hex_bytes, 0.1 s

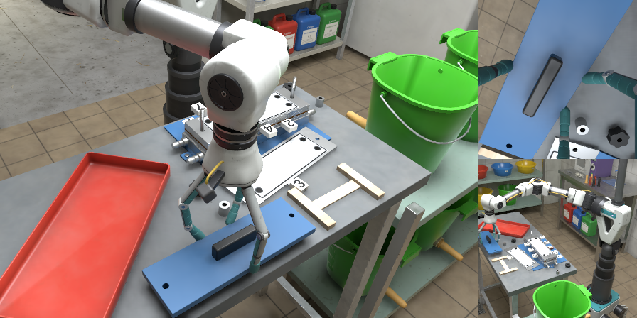R 18 552 472, 0 100 0, -58 0 81, 85, tips 0 -71 198, 34 24 199, -22 26 198. Base. Camera 587, 4 63 77, 100 -7 0

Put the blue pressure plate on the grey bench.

80080083B8008008009A1800800800800800800800800800800800800
